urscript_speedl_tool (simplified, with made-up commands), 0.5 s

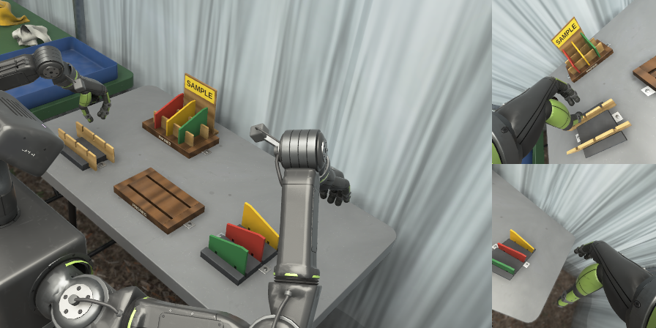R 194 652 751, 0 100 0, 65 0 76, 96, tips 15 -12 123, 21 106 124, 4 106 125, -13 107 122, -28 104 102. L -340 815 1261, 2 100 3, -69 4 -72, 20, tips 15 -29 124, 24 -64 125, 7 -65 125, -10 -40 66, -21 -39 59. Base. Camera 945, 6 60 80, 99 -11 0

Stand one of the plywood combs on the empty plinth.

right: speedl(in_tool([0.001, 0.000, 0.000, 0.00, 0.00, 0.00]), a=5)
right: rq_move(0)
right: set_thumb([0.000, 0.000, 0.000])
right: set_index([0.000, 0.000, 0.000])
right: set_middle([0.000, 0.000, 0.000])
right: set_ring([0.000, 0.000, 0.000])
right: set_little([0.000, 0.000, 0.000])
left: speedl(in_tool([-0.059, 0.009, 0.081, 0.00, 0.00, 0.00]), a=5)
left: rq_move(198)
left: set_thumb([0.000, 0.000, 0.000])
left: set_index([0.000, 0.000, 0.000])
left: set_middle([0.000, 0.000, 0.000])
left: set_ring([0.000, 0.000, 0.000])
left: set_little([0.000, 0.000, 0.000])
set_base([0.000, 0.000, 0.000])
